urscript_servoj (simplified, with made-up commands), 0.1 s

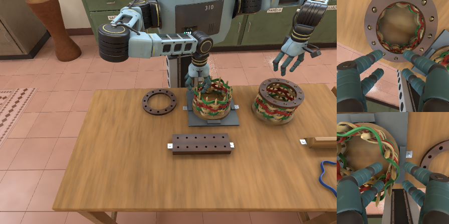R joints 101 26 -105 133 -90 75 29, 275 -38 138, 0 1 -100, -23 -97 -1, 32, tips 18 -25 131, 19 24 131, -19 24 131, -19 -24 131. L joints 108 90 -99 136 -84 96 -27, 331 312 212, 0 -1 -100, 29 -96 1, 32, tips 19 24 131, 19 -24 131, -19 -24 131, -19 24 131. Torso joints 725. Base. Camera 894 -263 742, -64 9 -76, 20 98 -5
right: servoj([1.7595, 0.4572, -1.8402, 2.3213, -1.5736, 1.3127, 0.5044])
right: rq_move(181)
right: set_thumb([0.018, -0.025, 0.131])
right: set_index([0.019, 0.024, 0.131])
right: set_middle([-0.019, 0.024, 0.131])
right: set_ring([-0.019, -0.024, 0.131])
left: servoj([1.8919, 1.5698, -1.7351, 2.3692, -1.4578, 1.6744, -0.4728])
left: rq_move(183)
left: set_thumb([0.019, 0.024, 0.131])
left: set_index([0.019, -0.024, 0.131])
left: set_middle([-0.019, -0.024, 0.131])
left: set_ring([-0.019, 0.024, 0.131])
set_torso([0.725])
set_base([0.000, 0.000, 0.0000])

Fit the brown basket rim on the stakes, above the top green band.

right: servoj([1.8114, 0.4892, -1.7605, 2.3307, -1.4670, 1.3644, 0.4731])
right: rq_move(182)
right: set_middle([-0.019, 0.025, 0.131])
right: set_ring([-0.019, -0.025, 0.131])
left: set_middle([-0.019, -0.025, 0.130])
